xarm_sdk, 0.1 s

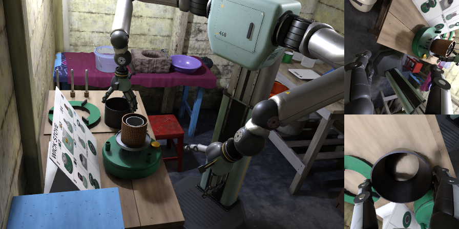R 396 -358 103, 2 0 -100, -50 86 -1, 126, tips 0 -77 144, 23 76 145, 0 77 145, -23 76 145. L 543 247 224, -4 -55 -84, -7 -83 55, 126, tips 0 76 145, 23 -74 146, 0 -74 147, -23 -74 146. Base. Camera 1170 642 846, -65 -56 -52, -71 69 14
right.set_servo_cartesian([395.5, -357.7, 103.1, -179.3, 0.6, -149.7])
right.set_gripper_position(850)
right.move_thumb(0.0, -76.6, 144.5)
right.move_index(23.0, 75.7, 145.5)
right.move_middle(0.0, 76.6, 145.3)
right.move_ring(-23.0, 75.8, 145.4)
left.set_servo_cartesian([543.0, 247.5, 223.8, 146.7, -0.3, -4.3])
left.set_gripper_position(850)
left.move_thumb(0.0, 75.6, 144.9)
left.move_index(23.0, -73.7, 146.5)
left.move_middle(0.0, -74.0, 146.5)
left.move_ring(-23.0, -73.9, 146.5)
base.move(0.0, 0.0, 0.0)

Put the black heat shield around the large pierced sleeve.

right.set_servo_cartesian([395.4, -357.5, 103.3, -179.3, 0.6, -149.7])
right.set_gripper_position(799)
right.move_thumb(0.0, -71.0, 145.3)
right.move_index(23.0, 70.6, 146.4)
right.move_middle(0.0, 69.9, 146.2)
right.move_ring(-23.0, 70.7, 146.3)
left.set_servo_cartesian([542.8, 247.4, 223.9, 146.8, -0.3, -4.3])
left.move_thumb(0.0, 75.7, 144.9)
left.move_index(23.0, -73.9, 146.9)
left.move_middle(0.0, -73.4, 146.9)
left.move_ring(-23.0, -74.6, 146.7)
